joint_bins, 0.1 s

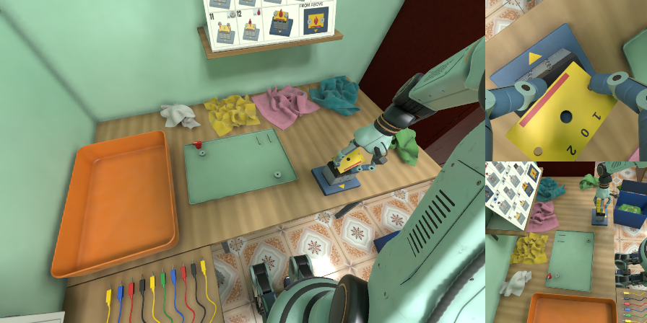R joints 37 14 111 20 59 -83, 329 -196 117, -3 26 -97, 84 53 12, 42, tips 0 -29 145, 30 16 146, -20 12 144. Torso joints 196. Base. Camera 47 198 633, 55 -10 -83, -18 -98 0

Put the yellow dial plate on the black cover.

130 131 126 132 132 124 48 128 128 128 128 128 128 128 128 128 128 128 128 128
